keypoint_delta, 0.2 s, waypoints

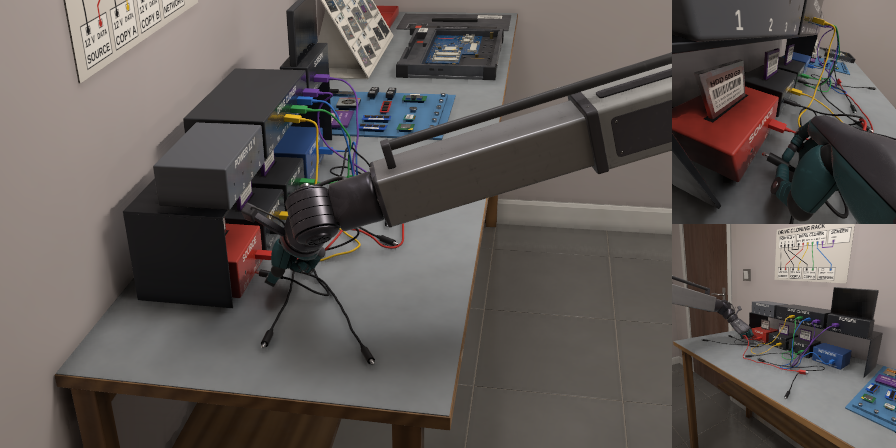R -137 755 1277, -45 89 6, 22 5 97, 0, tips 18 38 105, 20 56 104, 7 33 70, -8 29 64, -17 31 56. Base. Camera 777, -2 46 89, 100 4 0

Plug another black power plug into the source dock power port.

R494501502501501500501500500t501510492i501494497m500499499r500500498l500500501 B500500500
